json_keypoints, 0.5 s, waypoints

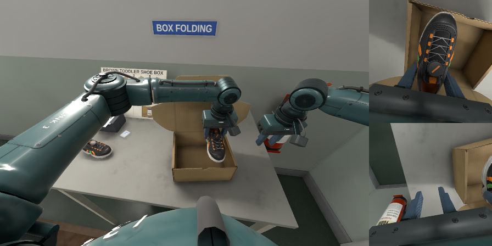R 458 -232 174, 14 3 -99, -17 98 1, 36. L 482 -52 155, 13 1 -99, -19 98 -1, 55. Base. Head 9 41. Camera 113 13 532, 74 11 -66, 15 -99 0
{"right": {"points": [441.8, -235.3, 292.6, 463.0, -259.1, 173.6, 453.3, -204.0, 174.0]}, "left": {"points": [465.6, -53.6, 274.3, 474.6, -15.0, 154.9, 488.7, -88.7, 155.7]}, "base": [0.0, 0.0, 0.000], "head": [0.151, 0.720]}

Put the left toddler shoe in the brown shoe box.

{"right": {"points": [441.8, -235.1, 292.5, 463.0, -258.9, 173.5, 453.3, -203.7, 173.9]}, "left": {"points": [475.0, -49.7, 232.0, 484.3, -13.9, 112.8, 497.3, -81.6, 113.4]}}
